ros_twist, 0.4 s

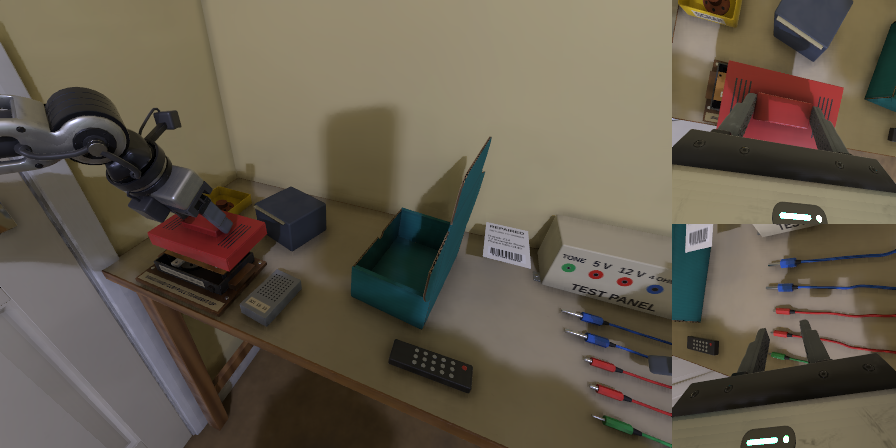R 479 -246 84, 43 42 -80, 34 -90 -28, 42. L 396 411 156, 49 1 -87, 4 -100 1, 71. Base. Head 26 36. Camera 118 38 445, 73 36 -59, 44 -90 0

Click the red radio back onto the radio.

right_twist: {linear: {x: 0.000, y: 0.000, z: 0.000}, angular: {x: 0.00, y: 0.00, z: 0.00}}
right_gripper: {position: 0.042}
left_twist: {linear: {x: 0.042, y: 0.128, z: -0.105}, angular: {x: 0.01, y: 0.02, z: -0.01}}
left_gripper: {position: 0.061}
cmd_vel: {linear: {x: 0.000, y: 0.000}, angular: {z: 0.000}}
head: {pan: 0.00, tilt: 0.00}
